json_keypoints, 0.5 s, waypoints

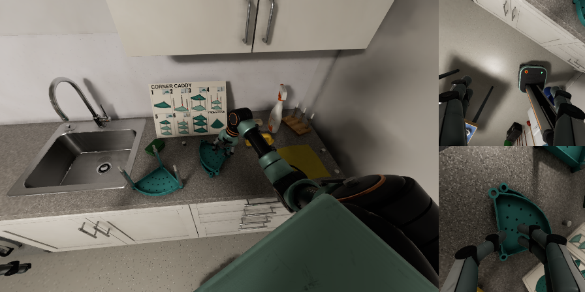R 574 -333 97, 22 23 -95, 80 52 31, 17, tips 0 -17 145, 12 17 147, -12 17 146. L 380 351 305, 0 0 -100, 0 -100 0, 126, tips 0 75 145, 12 -74 147, -12 -74 147. Base. Head -32 48. Camera 121 -42 739, 57 -35 -74, -53 -85 0
{"right": {"points": [547.4, -360.7, 210.8, 559.3, -342.9, 91.3, 588.9, -323.6, 102.9], "thumb": [0.0, -17.5, 145.4], "index": [11.5, 16.9, 146.5], "middle": [-11.5, 16.9, 146.4]}, "left": {"points": [380.3, 351.4, 425.1, 380.1, 278.2, 305.2, 380.1, 424.3, 305.0], "thumb": [0.0, 75.1, 145.4], "index": [11.5, -74.1, 146.5], "middle": [-11.5, -74.1, 146.5]}, "base": [0.0, 0.0, 0.000], "head": [-0.558, 0.837]}

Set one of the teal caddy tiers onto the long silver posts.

{"right": {"points": [539.0, -371.4, 188.1, 553.2, -360.3, 68.0, 582.2, -339.0, 79.4], "thumb": [0.0, -17.8, 145.5], "index": [11.5, 17.3, 146.5], "middle": [-11.5, 16.9, 146.3]}, "left": {"points": [380.8, 352.8, 424.6, 380.4, 279.6, 304.7, 380.5, 425.7, 304.5]}, "base": [0.3, -0.5, 0.000], "head": [-0.556, 0.837]}
